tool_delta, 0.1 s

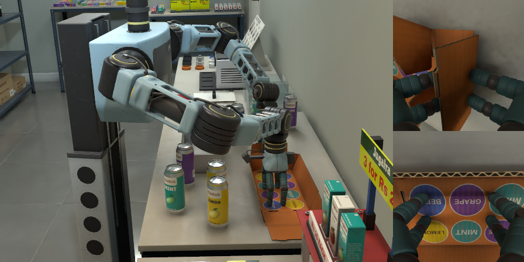R 199 682 1250, 0 100 0, -1 0 100, 79, tips 19 -48 131, 19 47 131, -19 48 131, -19 -49 131. L 216 678 1470, 1 89 -45, -1 45 89, 21, tips 18 19 109, 19 -18 109, -19 -18 109, -19 19 109. Base. Camera 699, -1 36 93, 100 3 0

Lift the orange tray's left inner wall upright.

R502499515500499500499t501501500i500501500m500499499r500501500 L499481488496500500498t500498499i500500500m500500500r500499500 B500500500
